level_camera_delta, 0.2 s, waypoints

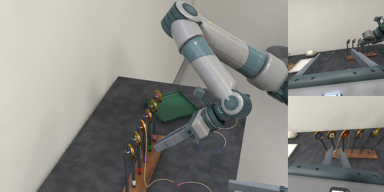R 38 791 971, -79 60 8, 29 24 93, 24. L 183 737 681, -92 10 37, 37 -5 93, 128. Camera 964, -1 54 84, 100 1 0

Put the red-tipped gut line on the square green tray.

R500503500500501500500 L501499500500500500500
